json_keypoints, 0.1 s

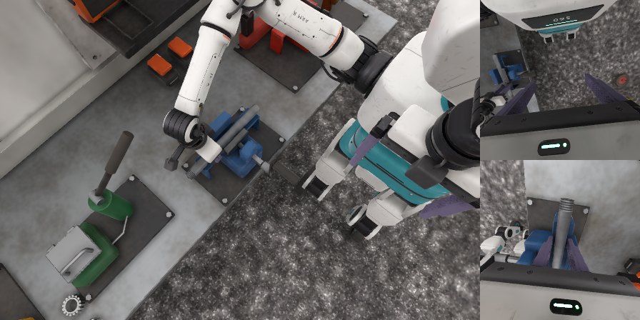R 400 -412 115, -19 0 -98, 0 -100 0, 36. L 304 -27 436, 0 0 -100, 0 100 0, 128. Camera 570 -111 944, -23 -25 -94, -67 74 -3
{"right": {"points": [423.3, -411.7, 232.4, 400.5, -383.7, 114.6, 400.3, -440.0, 114.7]}, "left": {"points": [304.1, -27.1, 556.4, 303.9, 46.7, 436.3, 304.2, -101.3, 436.5]}}

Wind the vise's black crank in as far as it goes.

{"right": {"points": [424.1, -412.4, 244.4, 401.3, -384.3, 126.6, 401.1, -440.7, 126.7]}, "left": {"points": [309.2, -28.9, 550.4, 302.4, 41.4, 429.6, 309.0, -102.4, 431.3]}}
